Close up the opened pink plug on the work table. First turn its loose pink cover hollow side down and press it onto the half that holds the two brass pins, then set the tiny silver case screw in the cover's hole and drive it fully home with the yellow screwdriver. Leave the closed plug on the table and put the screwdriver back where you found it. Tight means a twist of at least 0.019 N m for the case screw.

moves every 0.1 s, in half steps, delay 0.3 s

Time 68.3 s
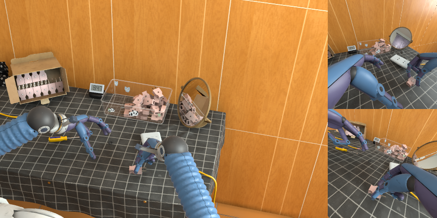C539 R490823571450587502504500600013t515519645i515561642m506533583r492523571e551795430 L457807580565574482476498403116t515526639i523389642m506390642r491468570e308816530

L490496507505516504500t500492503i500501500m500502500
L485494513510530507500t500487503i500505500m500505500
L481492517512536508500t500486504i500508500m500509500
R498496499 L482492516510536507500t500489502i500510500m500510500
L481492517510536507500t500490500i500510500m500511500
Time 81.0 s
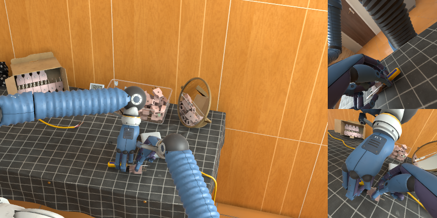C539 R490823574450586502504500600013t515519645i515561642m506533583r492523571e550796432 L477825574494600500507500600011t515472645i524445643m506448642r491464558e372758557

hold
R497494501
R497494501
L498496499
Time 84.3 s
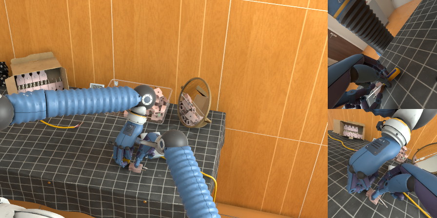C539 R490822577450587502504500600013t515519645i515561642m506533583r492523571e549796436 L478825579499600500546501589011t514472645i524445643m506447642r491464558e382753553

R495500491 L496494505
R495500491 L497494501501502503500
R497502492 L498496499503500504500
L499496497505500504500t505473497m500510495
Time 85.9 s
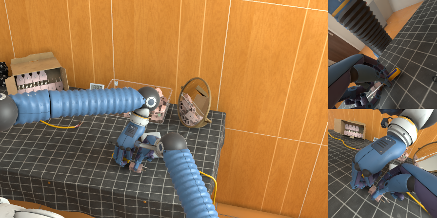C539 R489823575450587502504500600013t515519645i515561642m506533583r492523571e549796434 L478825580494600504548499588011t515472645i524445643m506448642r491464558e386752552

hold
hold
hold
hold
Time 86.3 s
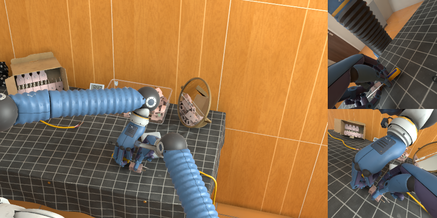C539 R489823575450587502504500600013t515519645i515561642m506533583r492523571e549796434 L478825580494600504548499588011t515472645i524445643m506448642r491464558e386752552

R500496500499500502500 L496498498t503473497m500509496
R502496501
R501496503 L496498498499500502500
R501496503
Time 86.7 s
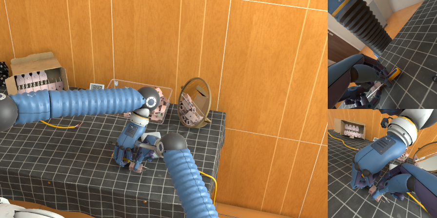C539 R489823575450587502504500600013t515519645i515561642m506533583r492523571e549796434 L478825580494600504548499588011t515472645i524445643m506448642r491464558e386752552

R498496504
R498496504
hold
R499494502
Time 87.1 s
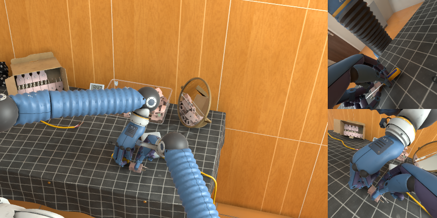C539 R490823576449586502504500600013t515519645i515561642m506533583r492523571e549796434 L478825580493600503548500588011t515472645i524445643m507448642r491464558e386752552

hold
R497492501 L498498499
R497492501
R496492503
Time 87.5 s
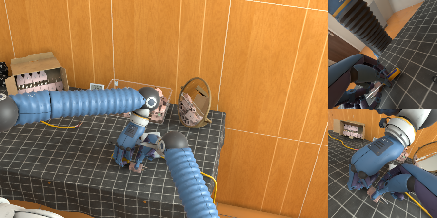C539 R490823576449586502504500600013t515518645i515561642m506533583r492523571e549796435 L478825580493600504548500588011t515472645i524445643m507448642r491464558e386752552

hold
R498496499
hold
hold
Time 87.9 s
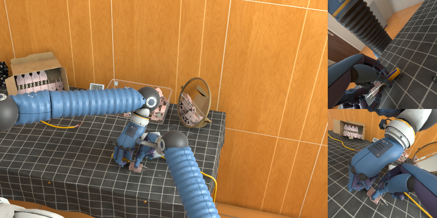C539 R490822577449586502504500600013t515518645i515561642m506533583r492523571e549796436 L478825580493600503548500588011t515472645i524445643m507448642r491464558e386752551

hold
R497496501501500498500
hold
R497494501
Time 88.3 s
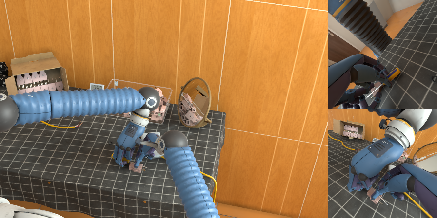C539 R490822577449586502504500600013t515518645i515561642m506533583r492523571e549796436 L478825580493600504548500588011t515472645i524445643m507448642r491464558e386752551

R497494501
R497494501
R497494501
hold
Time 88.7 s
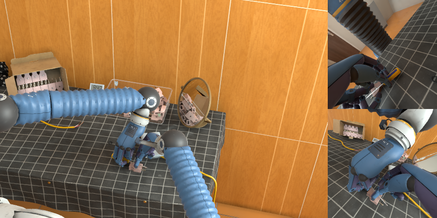C539 R490822577450587502504500600014t515518645i515561642m506533583r492523571e549796436 L478825580493600504548500588011t515472645i524445643m507448642r491464558e386752551

R497496501
R497496501
hold
hold
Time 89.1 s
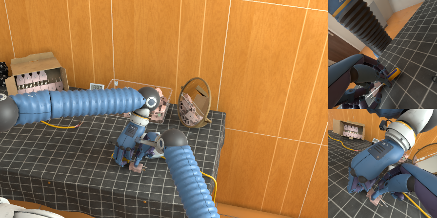C539 R489822578450587502504500600014t515518645i515561642m506533583r492523571e549796436 L478825580493600504548500588011t515472645i524445643m507448642r491464558e386752551

hold
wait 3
R496496500
hold
hold
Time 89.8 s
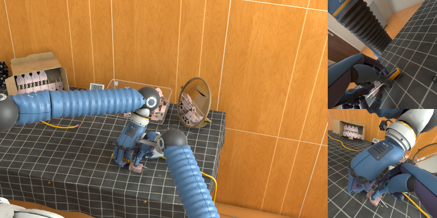C539 R489822578450587502504500600014t515518645i515561642m506533583r492523571e549797437 L478825580493600504548500588011t515472645i524445643m507448642r491464558e386752551

hold
hold
hold
Lt502473497m499508497
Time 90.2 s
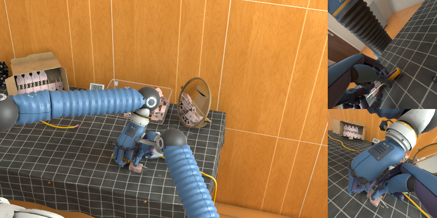C539 R489822578450587502504500600013t515518645i515561642m506533583r492523571e548797437 L478825580493600504548500588011t515472645i524445643m507448642r491464558e386752551

hold
hold
hold
hold
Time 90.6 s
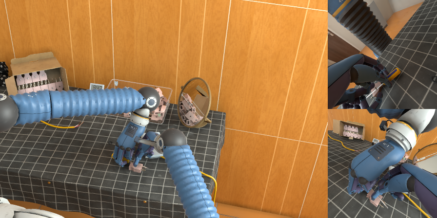C539 R489822578450587502504500600013t515518645i515561642m506533583r492523571e548797437 L478825580493600504548500588011t515472645i524445643m507448642r491464558e386752551

R497494501
R496492503
R497492505
R500492509
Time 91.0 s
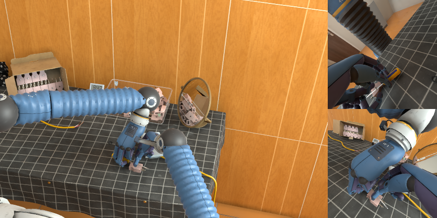C539 R489822578450587502504500600013t515518645i515561642m506533583r492523571e548797437 L478825580493600504548500588011t514472645i524445643m506448642r491464558e386752551

R502494510
R501496512
R500496509
R499496506
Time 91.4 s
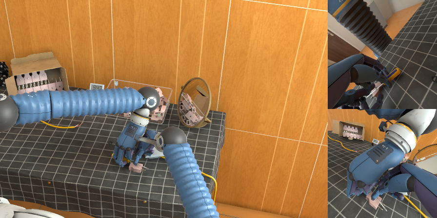C539 R489821580450587502504500600013t515518645i515561642m506533583r492523571e548797438 L478825580493600504548500588011t514472645i524445643m506448642r491464558e386752551

R499498502
R497500501
R498500499
hold
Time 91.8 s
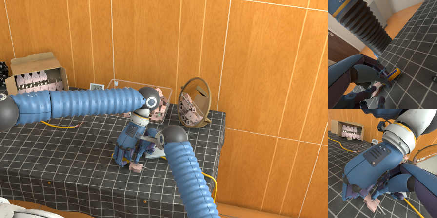C539 R490821581450587502504500600013t515518645i515561642m506533583r492523571e547797440 L478825580493600504548500588011t514472645i524445643m506448642r491464558e386752551

hold
R498496499
hold
hold
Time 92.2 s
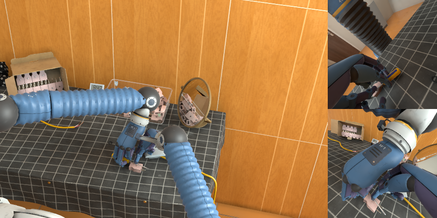C539 R490822582450587502504500600013t515518645i515561642m506533583r492523571e547797440 L478825580493600504548500588011t514472645i524445643m506448642r491464558e386752551

hold
R498494499 Lt504473497
R499490497500502500500
R504488495
R508488493
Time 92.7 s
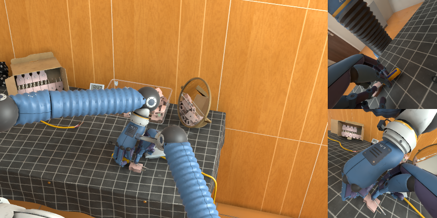C539 R490822582450587502504500600013t515518645i515561642m506533583r492523571e547797440 L478825580493600504548500588011t514472645i524445643m506448642r491464558e386752551

R512490488
R513492486
R512494488
R509494491
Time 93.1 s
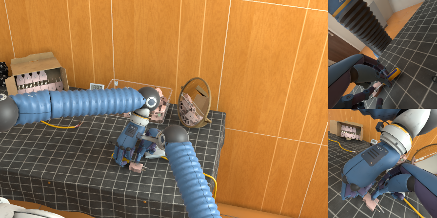C539 R491820581450587502505500600013t515518645i515561642m506533583r492523571e548796439 L478825580493600504548500588011t515472645i524445643m506448642r491464558e386752551

hold
hold
hold
hold
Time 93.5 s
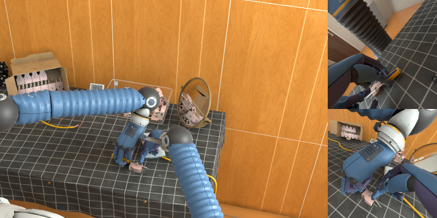C539 R493820579450587502505500600013t515518645i515561642m506533583r492523571e550795437 L478825580493600504548500588011t515472645i524445643m506448642r491464558e386752551

hold
L496496498501500498500
L496496498499500497500
L496494498498500495500
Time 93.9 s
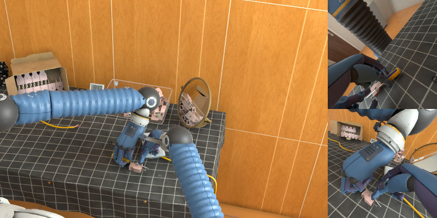C539 R493820579450587502505500600013t515518645i515561642m506533583r492523571e550795437 L478825580493600504548500588011t515472645i524445643m506448642r491464558e386752551

L496494500496500494500
L496496500496500494500
L496496498498500495500
L497496496500500496500
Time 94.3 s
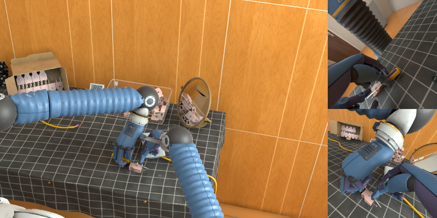C539 R493820579450587502505500600013t515518645i515561642m506533583r492523571e550795437 L478825580496600503548500588011t515472645i524445643m506447642r491464558e385752552

hold
hold
hold
hold
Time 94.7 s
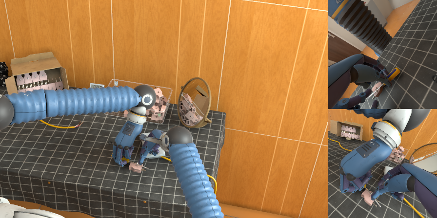C539 R493820579450587502505500600013t515518645i515561642m506533583r492523571e550795437 L478825580499600501548499588011t515472645i524445643m506447643r491464558e382753553

hold
hold
hold
hold
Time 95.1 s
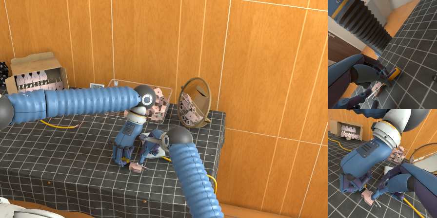C539 R493820579450587502505500600013t515518645i515561642m506533583r492523571e550795437 L478825580499600501548499588011t515472645i524445643m506447643r491464558e382753553

hold
hold
hold
hold
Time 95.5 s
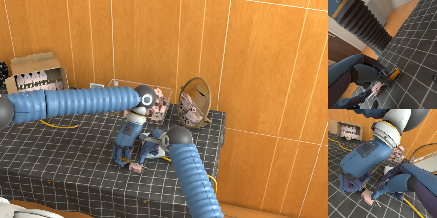C539 R493820579450587502505500600013t515518645i515561642m506533583r492523571e550795437 L478825580499600501548499588011t515472645i524445643m506447643r491464558e382753553

hold
hold
hold
hold
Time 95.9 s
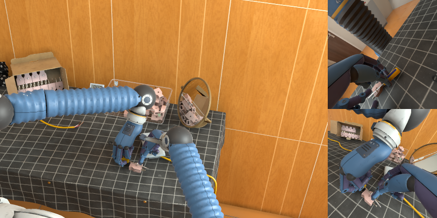C539 R493820579450587502505500600013t515518645i515561642m506533583r492523571e550795437 L478825580499600501548499588011t515472645i524445643m506447643r491464558e382753553

hold
hold
hold
hold
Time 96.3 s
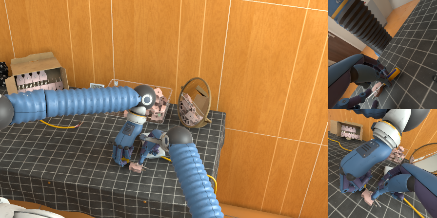C539 R493820579450587502505500600013t515518645i515561642m506533583r492523571e550795437 L478825580499600501548499588011t515472645i524445643m506447643r491464558e382753553

hold
hold
hold
hold
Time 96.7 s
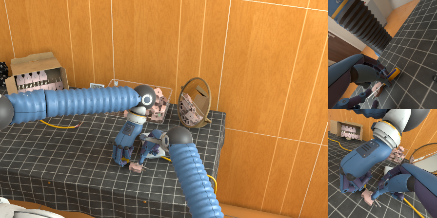C539 R493820579450587502505500600013t515518645i515561642m506533583r492523571e550795437 L478825580499600501548499588011t515472645i524445643m506447643r491464558e382753553

hold
hold
hold
hold
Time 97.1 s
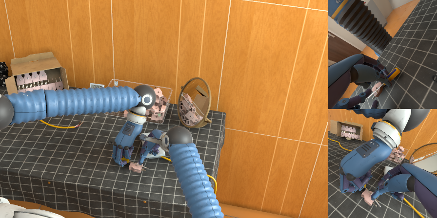C539 R493820579450587502505500600013t515518645i515561642m506533583r492523571e550795437 L478825580499600501548499588011t515472645i524445643m506447643r491464558e382753553

L496496500
hold
Li497516493m499509496
hold
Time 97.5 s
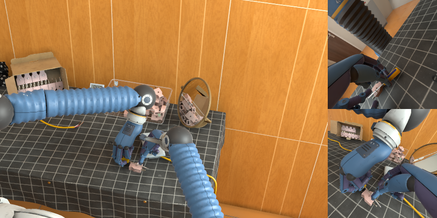C539 R493820579450587502505500600013t515518645i515561642m506533583r492523571e550795437 L478825580499600501548499588011t515472645i524445643m506447643r491464558e382753553

hold
hold
hold
hold
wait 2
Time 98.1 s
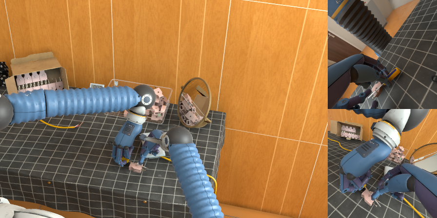C539 R493820579450587502505500600013t515518645i515561642m506533583r492523571e550795437 L478825580499600501548499588011t515472645i524445643m506447643r491464558e382753554

hold
hold
L496496498
hold
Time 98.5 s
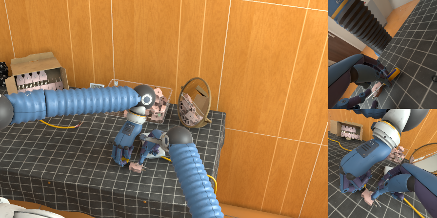C539 R493820579450587502505500600013t515518645i515561642m506533583r492523571e550795437 L478825580499600501548499588011t515472645i524445643m506447643r491464558e382753554

L495494497
hold
hold
L497496496
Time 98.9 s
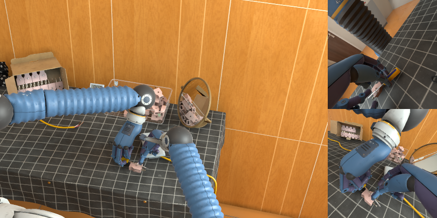C539 R493820579450587502505500600013t515518645i515561642m506533583r492523571e550795437 L477825580499600501548499588011t515472645i524445643m506447643r491464558e382753554

hold
L496496498
hold
hold
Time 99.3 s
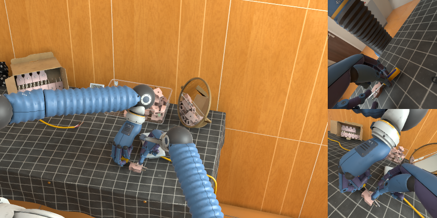C539 R493820579450587502505500600013t515518645i515561642m506533583r492523571e550795437 L477825580499600501548499588011t515472645i524445643m506447643r491464558e381753554

hold
hold
hold
hold
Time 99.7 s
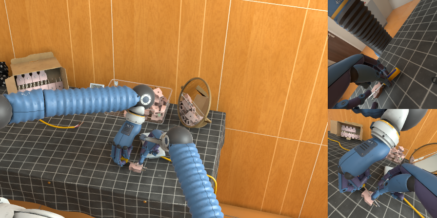C539 R493820579450587502505500600013t515518645i515561642m506533583r492523571e550795437 L477825580499600501548499588011t515472645i524445643m506447643r491464558e381753554

hold
hold
hold
hold
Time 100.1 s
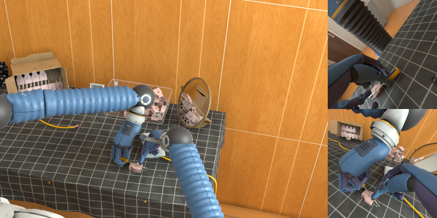C539 R493820579450587502505500600013t515518645i515561642m506533583r492523571e550795437 L477825580499600501548499588011t515472645i524445643m506447643r491464558e381753554

hold
hold
hold
hold
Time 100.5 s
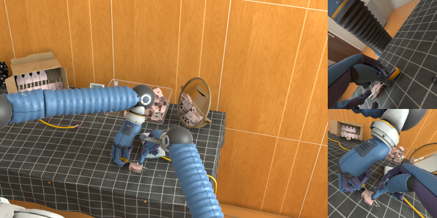C539 R493820579450587502505500600013t515518645i515561642m506533583r492523571e550795437 L477825580499600501548499588011t515472645i524445643m506447643r491464558e381753554

hold
hold
hold
hold
hold
